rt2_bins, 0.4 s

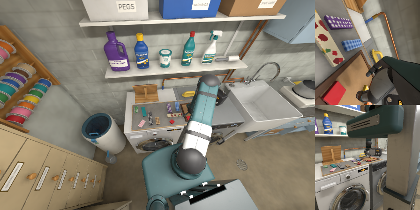R 491 -340 77, -6 -40 -91, 99 -16 0, 30, tips 15 16 124, 15 78 125, 6 43 74. Base. Camera 11 152 958, 58 -17 -79, -28 -96 0

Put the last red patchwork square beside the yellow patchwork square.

0 117 204 128 118 129 169 174 128 128 128 128 128 128 128 128 128 128 128 128
